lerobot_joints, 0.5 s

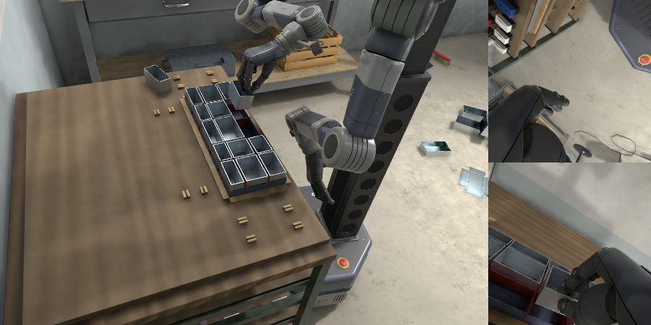R joints 23 39 -113 126 -23 -100 87, 334 30 1000, 34 17 -93, 93 10 36, 0, tips 16 40 124, 24 51 126, 7 52 125, -10 43 56, -22 42 51. L joints 45 25 -139 79 39 -98 92, 59 153 718, -85 30 -43, -52 -52 68, 96, tips 15 12 123, 21 -106 124, 4 -106 125, -13 -107 122, -28 -104 102. Torso joints 666. Base. Camera 555 874 1576, -19 -69 -70, -98 20 6
{"right_j1.pos": 23.0, "right_j2.pos": 39.1, "right_j3.pos": -113.1, "right_j4.pos": 125.7, "right_j5.pos": -22.9, "right_j6.pos": -100.1, "right_j7.pos": 87.4, "right_grip.pos": 0, "right_thumb_x.pos": 15.7, "right_thumb_y.pos": 39.6, "right_thumb_z.pos": 124.2, "right_index_x.pos": 23.9, "right_index_y.pos": 51.1, "right_index_z.pos": 125.6, "right_middle_x.pos": 7.0, "right_middle_y.pos": 51.8, "right_middle_z.pos": 124.9, "right_ring_x.pos": -9.8, "right_ring_y.pos": 42.8, "right_ring_z.pos": 56.1, "right_little_x.pos": -22.1, "right_little_y.pos": 42.1, "right_little_z.pos": 51.0, "left_j1.pos": 44.6, "left_j2.pos": 24.6, "left_j3.pos": -138.5, "left_j4.pos": 78.9, "left_j5.pos": 38.6, "left_j6.pos": -97.9, "left_j7.pos": 91.9, "left_grip.pos": 100, "left_thumb_x.pos": 15.1, "left_thumb_y.pos": 12.0, "left_thumb_z.pos": 123.1, "left_index_x.pos": 21.1, "left_index_y.pos": -105.7, "left_index_z.pos": 124.2, "left_middle_x.pos": 4.0, "left_middle_y.pos": -106.2, "left_middle_z.pos": 125.3, "left_ring_x.pos": -12.5, "left_ring_y.pos": -106.9, "left_ring_z.pos": 121.6, "left_little_x.pos": -28.1, "left_little_y.pos": -104.4, "left_little_z.pos": 102.2, "t1.pos": 666.1, "forward.pos": 0.0, "left.pos": 0.0, "turn_left.pos": 0.0}

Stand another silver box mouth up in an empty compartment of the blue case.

{"right_j1.pos": 23.5, "right_j2.pos": 39.3, "right_j3.pos": -116.9, "right_j4.pos": 122.8, "right_j5.pos": -25.6, "right_j6.pos": -99.3, "right_j7.pos": 89.3, "right_grip.pos": 0, "right_thumb_x.pos": 18.1, "right_thumb_y.pos": 53.7, "right_thumb_z.pos": 119.1, "right_index_x.pos": 21.8, "right_index_y.pos": 43.8, "right_index_z.pos": 122.6, "right_middle_x.pos": 5.5, "right_middle_y.pos": 45.7, "right_middle_z.pos": 122.1, "right_ring_x.pos": -9.9, "right_ring_y.pos": 42.1, "right_ring_z.pos": 56.0, "right_little_x.pos": -21.4, "right_little_y.pos": 41.3, "right_little_z.pos": 51.6, "left_j1.pos": 44.6, "left_j2.pos": 24.6, "left_j3.pos": -138.5, "left_j4.pos": 79.0, "left_j5.pos": 38.5, "left_j6.pos": -97.9, "left_j7.pos": 92.0, "left_grip.pos": 100, "left_thumb_x.pos": 15.1, "left_thumb_y.pos": 12.0, "left_thumb_z.pos": 123.1, "left_index_x.pos": 21.1, "left_index_y.pos": -105.7, "left_index_z.pos": 124.2, "left_middle_x.pos": 4.0, "left_middle_y.pos": -106.2, "left_middle_z.pos": 125.3, "left_ring_x.pos": -12.5, "left_ring_y.pos": -106.9, "left_ring_z.pos": 121.6, "left_little_x.pos": -28.1, "left_little_y.pos": -104.4, "left_little_z.pos": 102.2, "t1.pos": 666.1, "forward.pos": 0.0, "left.pos": -0.1, "turn_left.pos": 0.0}
